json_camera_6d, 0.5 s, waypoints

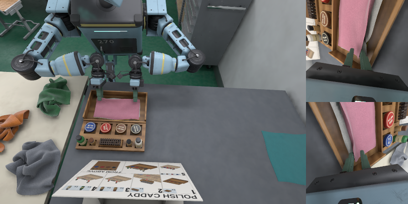R -298 -26 867, -5 91 40, -1 40 -91, 20. L -100 -19 871, -5 91 40, 0 -40 91, 20. Base. Camera 770, 4 -54 -84
{"right": {"position": [-0.298, -0.026, 0.867], "rotation": [0.998, 0.052, 0.017, -0.006, 0.404, -0.915], "gripper": 0.020}, "left": {"position": [-0.100, -0.019, 0.871], "rotation": [-0.999, -0.045, -0.023, -0.003, -0.404, 0.915], "gripper": 0.020}, "base": [0.000, 0.000, 0.000]}

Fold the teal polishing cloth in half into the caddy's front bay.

{"right": {"position": [-0.296, -0.057, 0.850], "rotation": [0.999, 0.051, 0.016, -0.007, 0.412, -0.911], "gripper": 0.020}, "left": {"position": [-0.098, -0.050, 0.854], "rotation": [-0.999, -0.044, -0.022, -0.002, -0.412, 0.911], "gripper": 0.020}, "base": [0.000, 0.000, 0.000]}
